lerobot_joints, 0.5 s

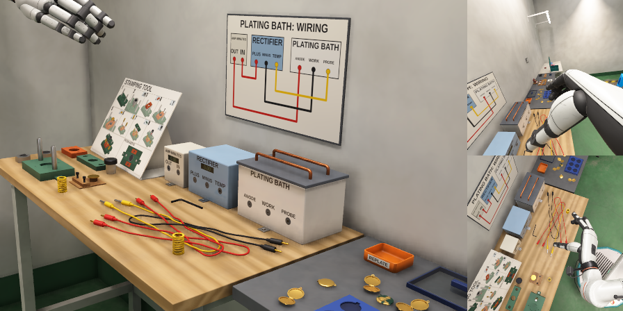R joints -50 -5 109 -101 105 124, 553 188 1268, 76 -5 -64, 13 -97 23, 126, tips 21 -15 175, 27 148 177, 6 116 173, -18 125 174, -39 138 150. Torso joints 512. Base. Camera 448 -1146 1323, 31 91 -26, 95 -31 2
{"j1.pos": -50.5, "j2.pos": -4.6, "j3.pos": 109.3, "j4.pos": -100.9, "j5.pos": 104.7, "j6.pos": 123.8, "grip.pos": 93, "thumb_x.pos": 21.2, "thumb_y.pos": -15.5, "thumb_z.pos": 175.3, "index_x.pos": 26.6, "index_y.pos": 148.5, "index_z.pos": 176.8, "middle_x.pos": 5.9, "middle_y.pos": 116.1, "middle_z.pos": 173.5, "ring_x.pos": -17.6, "ring_y.pos": 125.5, "ring_z.pos": 173.9, "little_x.pos": -39.4, "little_y.pos": 137.6, "little_z.pos": 150.5, "t1.pos": 512.4, "forward.pos": 0.0, "left.pos": 0.0, "turn_left.pos": 0.0}

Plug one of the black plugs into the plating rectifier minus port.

{"j1.pos": -50.5, "j2.pos": -4.6, "j3.pos": 109.3, "j4.pos": -100.9, "j5.pos": 104.7, "j6.pos": 123.8, "grip.pos": 72, "thumb_x.pos": 21.2, "thumb_y.pos": -15.5, "thumb_z.pos": 175.3, "index_x.pos": 21.7, "index_y.pos": 148.4, "index_z.pos": 175.9, "middle_x.pos": 8.5, "middle_y.pos": 61.9, "middle_z.pos": 106.0, "ring_x.pos": -13.9, "ring_y.pos": 56.4, "ring_z.pos": 94.9, "little_x.pos": -31.5, "little_y.pos": 55.0, "little_z.pos": 86.7, "t1.pos": 512.4, "forward.pos": 0.0, "left.pos": 0.0, "turn_left.pos": 0.0}
